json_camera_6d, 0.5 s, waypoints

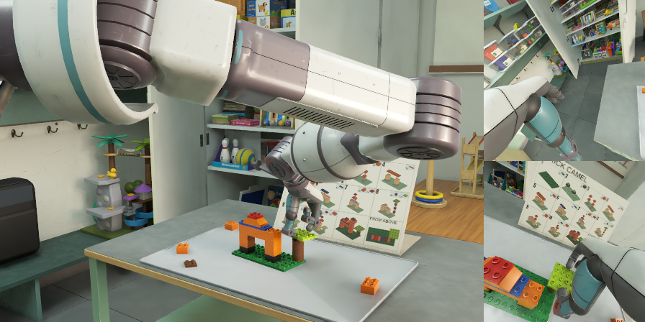R 160 195 1340, -8 97 21, 72 -9 69, 32, tips 24 23 136, 25 94 138, 9 56 78. L -435 -188 1373, 1 98 18, 14 18 -97, 119, tips 22 14 152, 30 -130 154, 6 -130 154. Camera 522, -1 -98 -18
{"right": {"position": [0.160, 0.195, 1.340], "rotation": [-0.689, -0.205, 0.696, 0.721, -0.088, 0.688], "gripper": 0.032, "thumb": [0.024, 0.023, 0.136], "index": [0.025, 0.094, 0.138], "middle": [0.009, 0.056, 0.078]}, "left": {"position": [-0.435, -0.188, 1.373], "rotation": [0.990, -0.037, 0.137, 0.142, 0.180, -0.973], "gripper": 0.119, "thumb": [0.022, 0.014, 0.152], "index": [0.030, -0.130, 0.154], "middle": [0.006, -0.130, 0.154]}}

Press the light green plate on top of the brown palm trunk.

{"right": {"position": [0.154, 0.202, 1.340], "rotation": [-0.688, -0.212, 0.694, 0.720, -0.084, 0.689], "gripper": 0.017, "thumb": [0.024, 0.032, 0.134], "index": [0.025, 0.085, 0.135], "middle": [0.009, 0.056, 0.078]}, "left": {"position": [-0.435, -0.188, 1.373], "rotation": [0.990, -0.037, 0.137, 0.142, 0.180, -0.973], "gripper": 0.119, "thumb": [0.022, 0.014, 0.152], "index": [0.030, -0.130, 0.154], "middle": [0.006, -0.130, 0.154]}}
